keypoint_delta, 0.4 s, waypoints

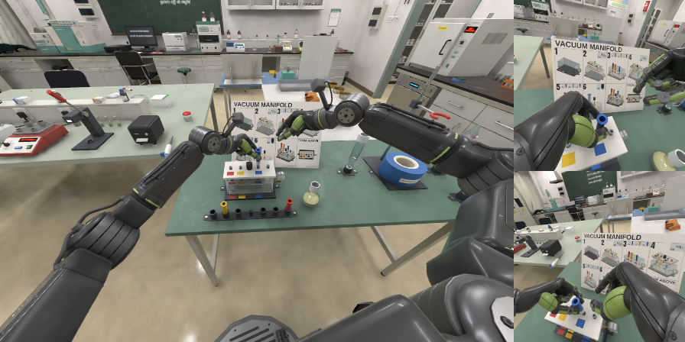R 78 298 509, -71 70 -4, -5 0 100, 4, tips 15 33 124, 16 60 125, 6 44 74, -10 40 66, -21 39 59. L 4 374 501, 70 72 3, 6 -1 -100, 2, tips 15 -35 124, 16 -60 125, 7 -44 68, -10 -41 60, -21 -40 54. Base. Head -19 42. Camera 548, 0 67 74, 100 0 0

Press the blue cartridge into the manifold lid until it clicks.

R465516496500500505500499496t500506499i500495499m500500500r500500499l500500500 L500501500500500504500500495t500494498i501505499m500500499r500500500l500500500 B500500500
